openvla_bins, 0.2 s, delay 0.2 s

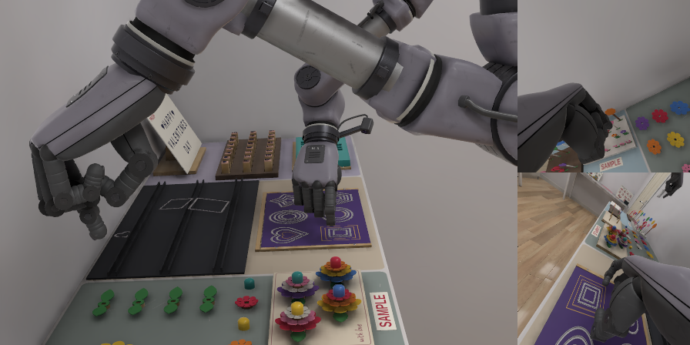R 123 86 1309, 9 96 28, -23 29 -93, 25, tips 15 19 109, 23 74 110, 5 44 74, -11 40 66, -27 37 60. L -133 45 616, 7 95 30, 99 -10 10, 0, tips 21 -44 80, 20 -47 125, 5 -44 74, -11 -40 66, -27 -37 59. Base. Camera 500, -7 -95 -30

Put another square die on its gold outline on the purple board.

89 120 148 132 138 137 16 128 132 128 128 122 128 128 128 128 128 128 128 128 128 128 128 128 128 128 128 128 0 128 128 128 128 128 128 128 128 128 128 128 128 128 128 128 128 128 128
